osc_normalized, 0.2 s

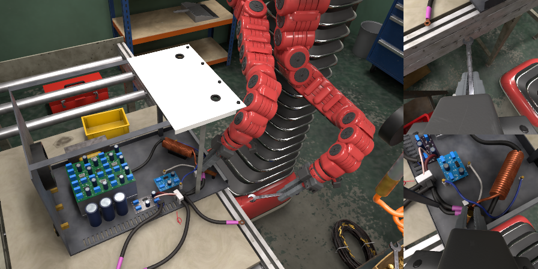R 475 292 64, 43 -26 -87, -53 -85 -1, 12. L 291 481 22, 53 -26 -81, -43 -90 0, 9. Camera 856 863 916, -37 -59 -72, -87 48 6

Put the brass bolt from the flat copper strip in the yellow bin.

[-0.002, -0.004, 0.000, -0.001, 0.001, 0.198, 1.00, -0.001, 0.002, -0.001, 0.000, 0.000, 0.000, 1.00]
